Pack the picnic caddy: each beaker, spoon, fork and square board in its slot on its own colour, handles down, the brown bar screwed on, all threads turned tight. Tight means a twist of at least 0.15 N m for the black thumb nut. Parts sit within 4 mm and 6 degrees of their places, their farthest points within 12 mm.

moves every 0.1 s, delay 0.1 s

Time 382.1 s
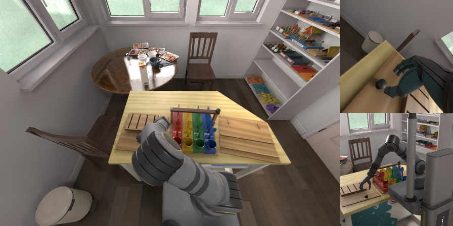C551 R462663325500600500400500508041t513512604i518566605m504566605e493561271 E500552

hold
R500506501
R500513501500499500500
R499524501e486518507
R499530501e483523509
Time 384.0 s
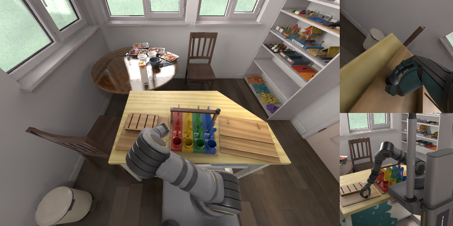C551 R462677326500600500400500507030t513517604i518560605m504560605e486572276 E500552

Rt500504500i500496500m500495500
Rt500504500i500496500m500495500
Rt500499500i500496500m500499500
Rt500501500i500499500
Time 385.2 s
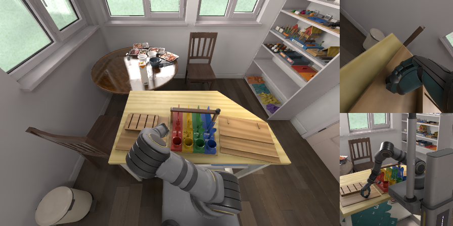C551 R462677326500600500400500507022t513521604i518556605m503555605e486572276 E500552

R501495501
R501491501
R502483502t500508498i499495499
R504477505500499500500
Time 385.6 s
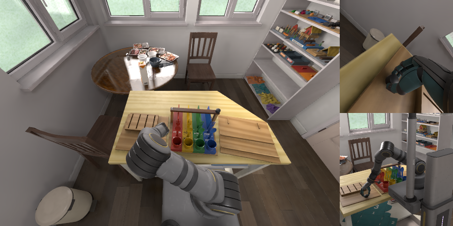C551 R462676326500600500400500507022t513521604i518556605m503555605e486571276 E500552

R508470514500497500500e510487500
R514466523499495500500i500495499e510490506
R520464533499494500500
R526464540499493500500
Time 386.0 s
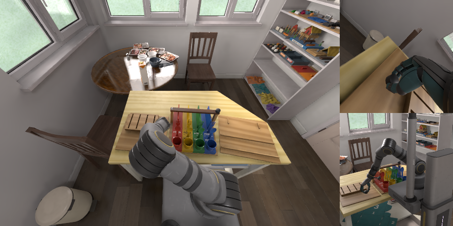C551 R464666331500600500400500504022t513521604i517556605m503555605e490566277 E500552

R529464544500492500500
R532465545500491500500
R534465544500491500500
R536465543500491500500
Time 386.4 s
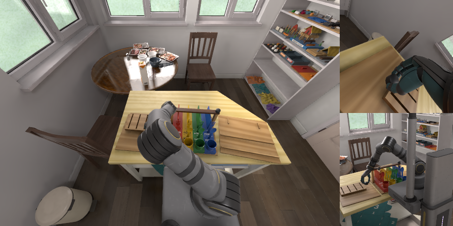C552 R472655343500600500400500495021t513521604i518556605m503555605e494565283 E500552

R536466542500492500500t500509498m500495498
R536467540500492500500t500510498i500494498e515510531
R537468538500492500500
R537469536500492500500
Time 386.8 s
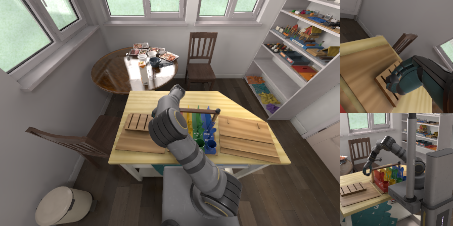C552 R485642359500600500401500484021t513521604i518555605m503555605e500568296 E500552

R537470535500493500500
R536472532500493500500
R530477526500494500500
R523483519
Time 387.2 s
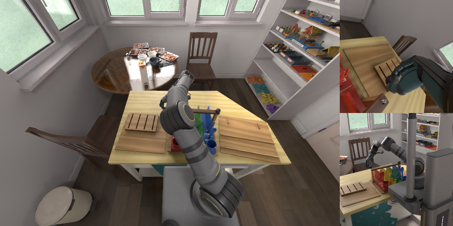C552 R497632371501600499403500476021t513521604i518555605m503555605e508572306 E500552

R514490511500498501500
R507495506
R503498502
hold
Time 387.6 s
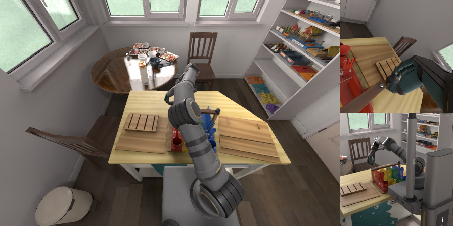C552 R502629375500600499404500473021t513521604i518555605m503555605e511574309 E500552

hold
R501506499
R501513499
R501521499
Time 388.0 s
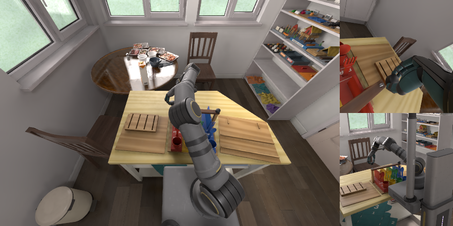C552 R502631375500600499404500473021t513521604i518555605m503555605e511574309 E500552

R501524500
R501522500
R501517500501500500500
R501510500
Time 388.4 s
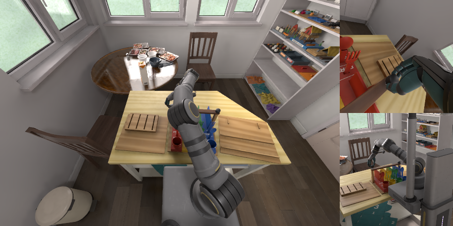C552 R502638375500600499404500473021t513521604i518555605m503555605e510576310 E500552

hold
R501503500
hold
hold
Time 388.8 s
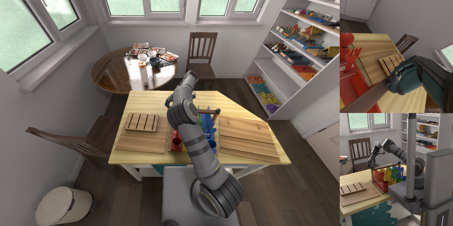C552 R502640375500600500404500473021t513521604i518555605m503555605e510577310 E500552

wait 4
R502499500
hold
hold
R501499500500513499500
R501499500500528499500
R500499500500545500500e482477472
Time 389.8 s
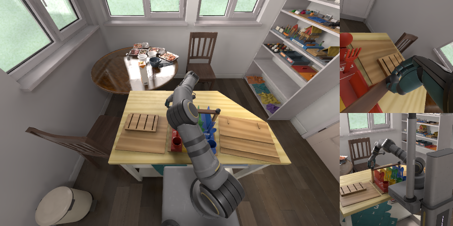C552 R502640375500600500402500480021t513521604i518555605m503555605e510576310 E500552

R500499500500556500500
R501499500500562500500
R501499500500564500500e475479454
R501499500500565500500
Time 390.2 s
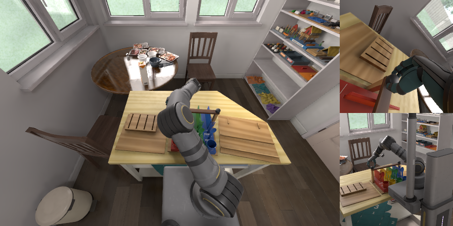C552 R501640375500600500409500542021t513521604i518555605m503555605e503568299 E500552

R501499501500565500500
R502499500500565500500e467507456
R502499500501564500500
R502499501501557499500
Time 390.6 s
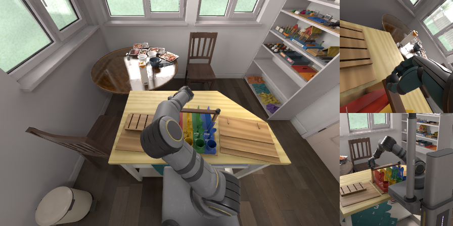C552 R502640375499600499463501593021t513522604i518556605m503556605e494565284 E500552

R502499501501548499500
R502499501501531499500
hold
hold
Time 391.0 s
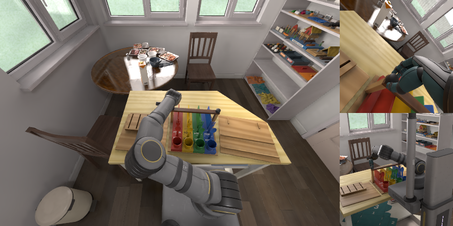C552 R502640375500600500514500599021t514522604i518556605m503556605e483576275 E500552

hold
R501499500
hold
Rt499505499i499497499m500497499
R501499500499498500500t501500500i500499500m500499500
R501499500499497500500t500499500i500501500m500501500
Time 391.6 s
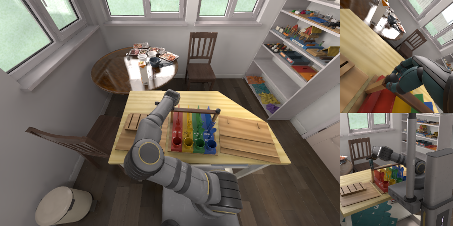C552 R502640375500600501516499599022t514522604i518556605m503556605e482577274 E500552

R501499500499495500500t500498500i500502500m500502500
R501499500500493500500t499498500i500502500m500503500
R501499500500491500500t500497500i500503500m500503500
R501500500500484500500t499496500i500505500m500505500
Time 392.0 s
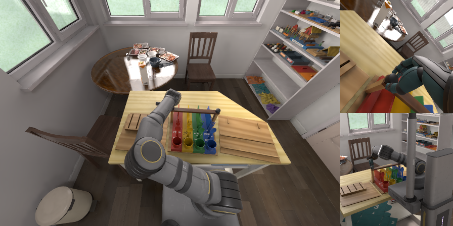C552 R502640375500600500509500600027t514519605i518559605m503559606e484575275 E500552

R501501500499473500500e521475513
R501501500499459500500
R501500500499446500500t499499500e537472532
R501499500500437501500
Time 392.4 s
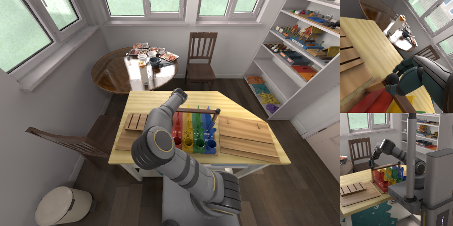C551 R502640375500600499477501597034t514516605i518563605m503562605e489568279 E500552

R501498500501432501500e534496545
R501498500501431501500
R501498500501431501500
R502499500500431501500
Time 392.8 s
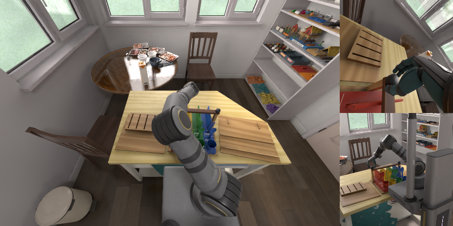C552 R501640375501600500416501554034t513516605i518563605m503563605e500565292 E500552

R503500499499431501500
R503501499499435500500
R503501499499443500500
R502500499499458500500
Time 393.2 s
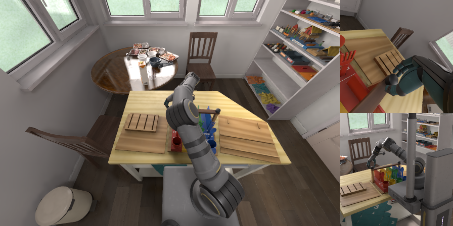C552 R502640375501600500404501471034t513516605i518563605m503563605e511576311 E500552

R502500499499476500500
hold
hold
hold
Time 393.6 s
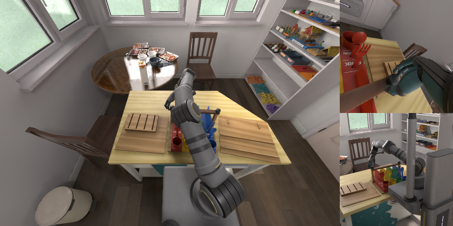C552 R502640375501600500413500451034t513516605i518563605m503563605e513580314 E500552

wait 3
R500499500
hold
hold
R500500500t500506500i500495500m500495500
hold
Rm500494500
Rt500502500i500496500m500494500
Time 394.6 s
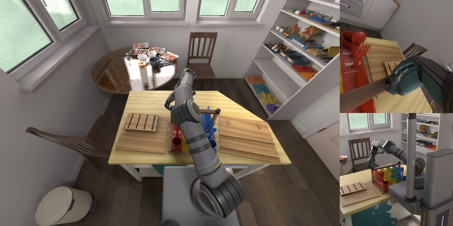C552 R502640375501600500412500452028t513519605i518560605m503559606e513580314 E500552

Rt500499500i500496500m500494500
Rm500499500
Ri500495500
Rt500505499i499499500m501497499
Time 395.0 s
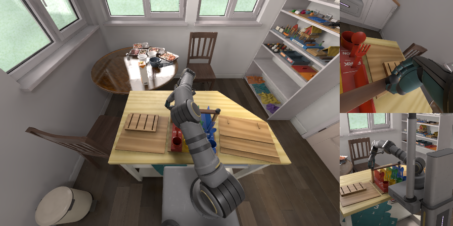C552 R502640375501600500412500452024t513519605i518555606m503556606e513580314 E500552

Rt500510498i499496499m501495498
hold
R501499501500507501500t500510498i500495498
R501499501500519501500i500495498m500495498e491489490
R500499501501534500500
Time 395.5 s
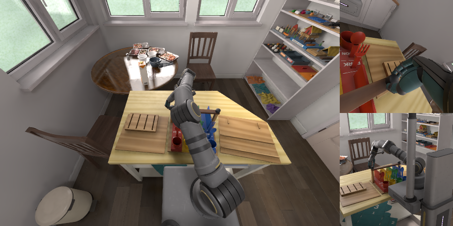C552 R502640375500600499411500455022t513521604i518555605m504555606e513580314 E500552

R500499500501547500500t500510498i499494498m500494498
R500499501500556500500
R501499500500560500500t500511497i499494498
R501499501500561500500t500513496i500493498
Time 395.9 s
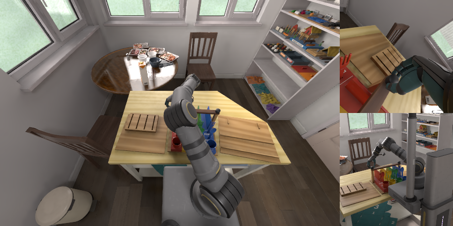C552 R501640375500600500400500507021t514521605i518555605m503555605e508572306 E500552

R501499500500560500500t500514496m500494498e477480457
R501499501500560500500
R501499500500560500500
R501499500500561500500t500513497
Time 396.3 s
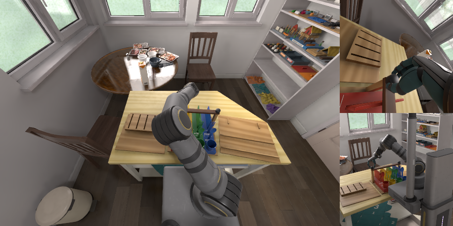C552 R501640375500600499435500576021t513521604i518555605m503555605e498564289 E500552

R501499500500561500500e464516461
R501499501500557499500
R501499501501550499500
R501498501501537499500
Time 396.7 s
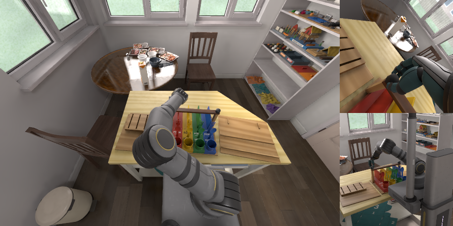C552 R502640375499600499490501600021t513522604i518555605m503556606e490568279 E500552

R501499500501522499500
Rt499510498i499493499
R501499500t499508498i499495499m501494498
hold
